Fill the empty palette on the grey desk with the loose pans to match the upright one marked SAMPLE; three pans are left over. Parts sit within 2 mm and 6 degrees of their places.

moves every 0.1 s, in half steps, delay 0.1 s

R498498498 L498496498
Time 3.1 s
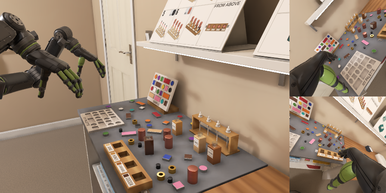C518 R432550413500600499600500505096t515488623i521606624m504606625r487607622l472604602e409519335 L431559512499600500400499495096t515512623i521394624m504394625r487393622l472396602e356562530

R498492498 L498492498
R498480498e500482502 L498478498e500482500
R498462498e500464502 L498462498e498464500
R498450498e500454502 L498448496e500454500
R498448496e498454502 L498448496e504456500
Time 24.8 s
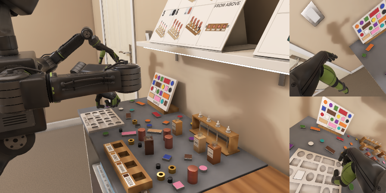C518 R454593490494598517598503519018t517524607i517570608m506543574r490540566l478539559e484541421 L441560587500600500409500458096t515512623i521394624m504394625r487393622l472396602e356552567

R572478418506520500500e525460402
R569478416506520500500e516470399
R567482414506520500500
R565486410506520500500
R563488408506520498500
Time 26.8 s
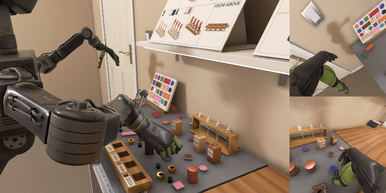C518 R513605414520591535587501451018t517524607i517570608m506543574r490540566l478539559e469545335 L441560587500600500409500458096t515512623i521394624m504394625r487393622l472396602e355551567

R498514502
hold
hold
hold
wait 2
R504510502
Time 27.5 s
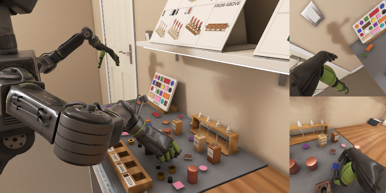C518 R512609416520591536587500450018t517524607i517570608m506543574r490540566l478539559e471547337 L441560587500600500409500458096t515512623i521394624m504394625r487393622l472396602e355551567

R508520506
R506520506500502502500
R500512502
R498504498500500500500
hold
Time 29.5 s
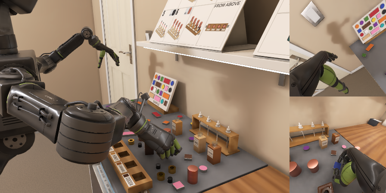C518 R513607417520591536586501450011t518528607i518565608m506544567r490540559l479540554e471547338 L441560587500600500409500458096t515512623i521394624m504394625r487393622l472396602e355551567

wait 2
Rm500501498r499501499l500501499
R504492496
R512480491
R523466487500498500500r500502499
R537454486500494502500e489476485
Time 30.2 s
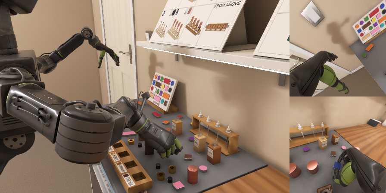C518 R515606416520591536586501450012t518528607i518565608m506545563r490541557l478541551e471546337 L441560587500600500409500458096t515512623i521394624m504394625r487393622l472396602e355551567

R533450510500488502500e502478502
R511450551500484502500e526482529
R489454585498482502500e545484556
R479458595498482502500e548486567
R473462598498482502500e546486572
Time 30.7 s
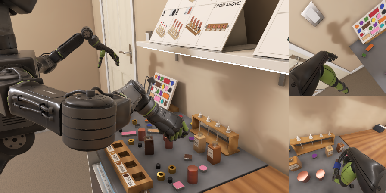C518 R520595422515592537591502458012t518528607i518565608m506545563r490543556l478541551e475541342 L441560587500600500409500458096t515512623i521394624m504394625r487393622l472396602e355551567

R467466594498482502500e542486574
R459472590500482502500e536486572
R451480589500482502500e532486572 Le502506500
R443486587500480502500
R439492584498480502500
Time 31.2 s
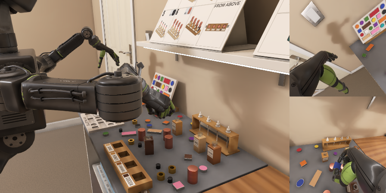C518 R509586450506593537597503475012t518528607i518565608m506545563r490543556l478541551e485537361 L441560587500600500409500458096t515512623i521394624m504394625r487393622l472396602e355551567

R436492582498482504500
R436494580498482504500
R434496580498482502500
R434496580498482502500
R434496582498480502500
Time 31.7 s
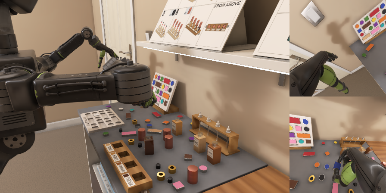C518 R492585472498594535600505492012t518528607i518565608m506545563r490543556l478541551e490536383 L441560588500600500409500458096t515512623i521394624m504394625r487393622l472396602e356552567

R434498582500480502500
R434504578500482502500
R434512576498482502500
R434524574498482500500
R436534572498482500500
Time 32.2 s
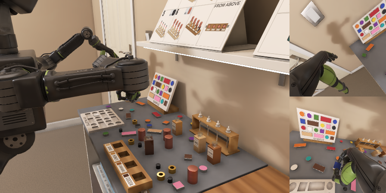C518 R474586494490594532599507510012t518528607i518565608m506545563r490543556l478541551e488536407 L441560588500600500409500458096t515512623i521394624m504394625r487393622l472396602e356552567

R436542568498480502500
R435544564498480502500
R431544560498482500500
R425540558498482500500e458552570
R423534552498482500500e455572561
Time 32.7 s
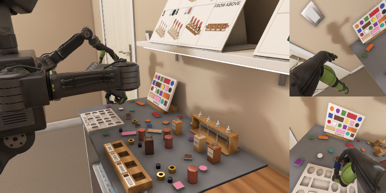C518 R456598513484595527596509527012t518528607i518565608m506545563r490543556l478541551e481542428 L441560588500600500409500458096t515512623i521394624m504394625r487393622l472396602e356552567

R424530546500484502500e455560553
R434524538500486502500e459532546 L500496496
R450522529500490500500e464524538
R467516518e473526524
R482514507500498500500e482532509
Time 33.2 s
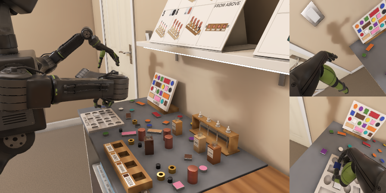C518 R438606525480595523591510539012t518528607i518565608m506545563r490543556l478541551e470555441 L441560587500600500409500458096t515512623i521394624m504394625r487393622l472396602e356552567

R494510500e490522503
Re494512502
hold
hold
hold
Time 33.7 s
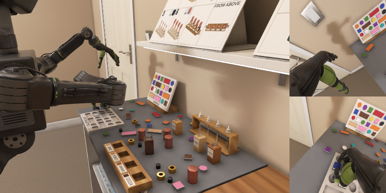C518 R436608526479595522591510540012t518528607i518565608m506545563r490543556l478541551e468560442 L441560587500600500409500458096t515512623i521394624m504394625r487393622l472396602e356552567

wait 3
R500500496502500500500
R500504494
R500506496502502500500
R500506498
R502504502
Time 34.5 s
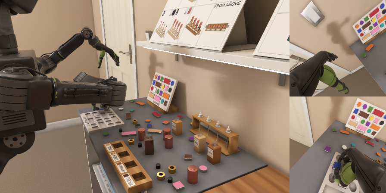C518 R436609526479595523591510540012t518528607i518565608m506545563r490543556l478541551e468560441 L441560587500600500409500458096t515512623i521394624m504394625r487393622l472396602e356552567

R502500504
hold
R500500498502500498500
R500502496514500493500e501522490
R500504494524500491500e505538478
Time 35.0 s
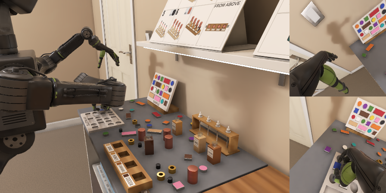C518 R436610526480595524591509540012t517528607i518564608m506545563r490543556l478541551e468561441 L441560587500600500409500458096t515512623i521394624m504394625r487393622l472396602e356552567

R500502494518500493500
hold
R498498498502500500500
hold
hold
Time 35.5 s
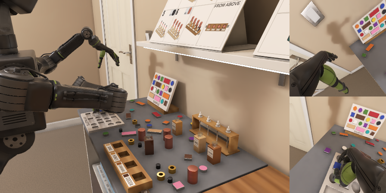C518 R436611526484592535592500540012t517528607i518564608m506545563r490543556l478541551e468566438 L441560587500600500409500458096t515512623i521394624m504394625r487393622l472396602e356552567

Rt501505498i501495497
Rt500502499i500498499
Rt500499500i500501500
R500498498t500497500i500503500
hold
Rt500499500m500499504r500498504l500499502
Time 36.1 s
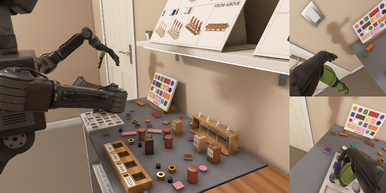C518 R436611526484592535592501540013t518527607i518566608m506545563r490543556l478541551e468566438 L441560587500600500409500458096t515512623i521394624m504394625r487393622l472396602e356552567

Rt500501500m500498507r500499503l500498505
R500490498m500499508r500498507
R500480496t499498500i499503500m500500506
R507468486m500501504r500500504l501500502
R520462471r500500502e523486479
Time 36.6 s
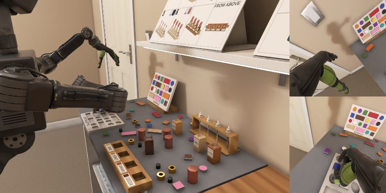C518 R436609526484592535592500540015t517526607i518568608m506543571r490541563l478539556e469565438 L441560587500600500409500458096t515512623i521394624m504394625r487393622l472396602e356552567

R539460446m500500502r500500502l501500502e539488454
R554462427l500500502e550488431
R563470416
R567476416498502500500
R568484418496512500500
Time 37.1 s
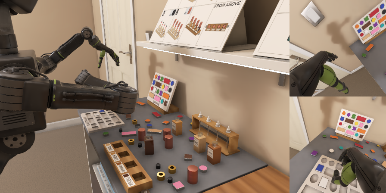C518 R447600512484592535592500540018t517524607i517570608m506543574r490541565l478539559e480561424 L441560587500600500409500458096t515512623i521394624m504394625r487393622l472396602e356552567

R568488420492526498500
R570492420490532497500
R570494420490534497500
R572494420490534499500e515468451
R574492422488534499500e515466449
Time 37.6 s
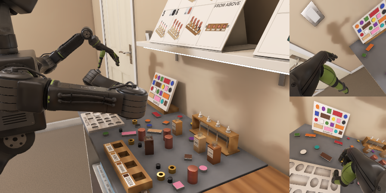C518 R465598492492594532597501523018t517524607i517570608m506543574r490541565l478539559e487557405 L441560587500600500409500458096t515512623i521394624m504394625r487393622l472396602e356552567

R574490422488534499500e513458449
R574492424490536501500e509456451
R578492428490536501500e505466454
R582492433488534501500
R587492439488534503500
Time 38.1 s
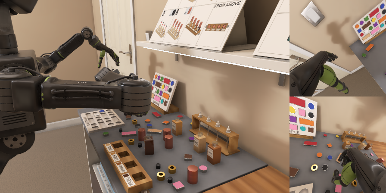C518 R488596470502597523599501487018t517524607i517570608m506543574r490541565l478539559e490547391 L441560587500600500409500458096t515512623i521394624m504394625r487393622l472396602e356552567

R593492447490534503500
R595494451490534503500
R595494451490534503500
R595494451490534503500
R595494453490534505500
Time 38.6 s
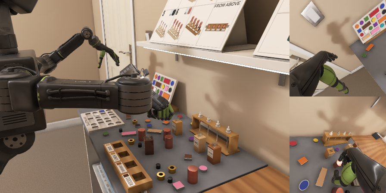C518 R510595457505599513591501460018t517524607i517570608m506543574r490541565l478539559e490544384 L441560587500600500409500458096t515512623i521394624m504394625r487393622l472396602e356552567

R596498455492534504500
R592504459492534504500
R575526474492532504500
R550548491492528502500
R522558505494522502500
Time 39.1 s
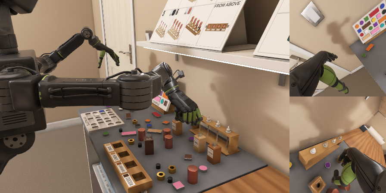C518 R537597445502600503572501431018t517524607i517570608m506543574r490541566l478539559e491543389 L441560587500600500409500458096t515512623i521394624m504394625r487393622l472396602e355552567

R505550510496514500500
R496534506500506500500
R496522500
hold
R500502496
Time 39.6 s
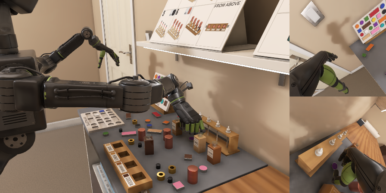C518 R540608447500600501564500423018t517524607i517570608m506543574r490541566l478539559e490549397 L441560587500600500409500458096t515512623i521394624m504394625r487393622l472396602e355552567

hold
hold
hold
R500512496
R502524496
R502522496
